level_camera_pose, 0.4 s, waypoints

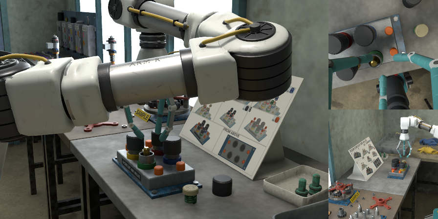R -26 303 935, 0 100 0, -32 0 -95, 46, tips 0 -30 199, 25 14 199, -25 14 199. Camera 433, 0 25 97, 100 0 0
R494576484500600500468500405046t500500500i500500500m500500500

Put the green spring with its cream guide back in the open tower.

R512577464500600500468500405046t500501500i499500500
